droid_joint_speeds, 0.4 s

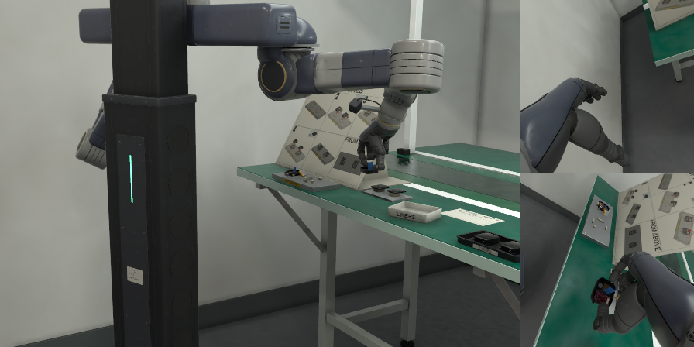R joints 93 94 -101 118 111 -47 -39, 360 -271 85, -1 -1 -100, 61 79 -1, 24, tips 16 20 107, 17 72 108, 6 45 62, -10 43 56, -22 42 51. L joints 85 45 -42 115 56 -105 -7, 376 418 141, 0 0 -100, -100 0 0, 96, tips 15 12 123, 21 -106 124, 4 -106 125, -13 -107 122, -28 -104 102. Torso joints 458. Base. Camera -1082 -975 411, 79 57 -21, 58 -81 0

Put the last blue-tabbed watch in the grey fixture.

[-0.43, 0.27, -0.14, 0.39, -1.37, 0.41, 2.36, 0.90, 0.000, 0.000, 0.000, 0.000, 0.000, 0.000, 0.000, 0.000, 0.000, 0.000, 0.000, 0.000, 0.000, 0.000, 0.000, -0.01, 0.03, 0.02, 0.00, 0.02, -0.02, 0.02, 0.00, 0.000, 0.000, 0.000, 0.000, 0.000, 0.000, 0.000, 0.000, 0.000, 0.000, 0.000, 0.000, 0.000, 0.000, 0.000, -0.009, 0.000, 0.000, 0.000]
